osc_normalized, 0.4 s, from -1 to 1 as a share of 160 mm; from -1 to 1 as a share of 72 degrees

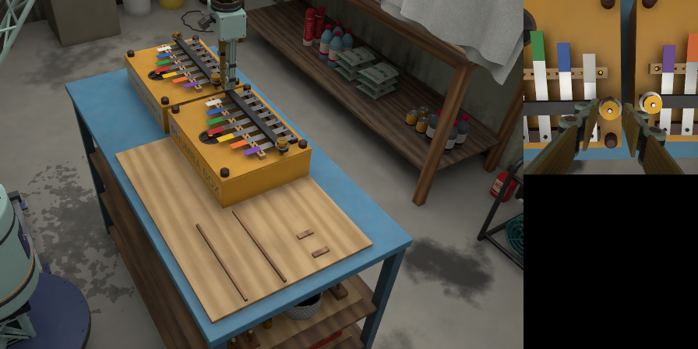R 855 28 184, 0 0 -100, 16 99 0, 39. Base. Camera 206 -1215 1072, 39 62 -68, 86 -51 3

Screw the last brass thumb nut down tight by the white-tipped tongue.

[0.000, 0.000, 0.000, 0.000, 0.000, 0.000, 0.74, 0.000, 0.000, 0.000]
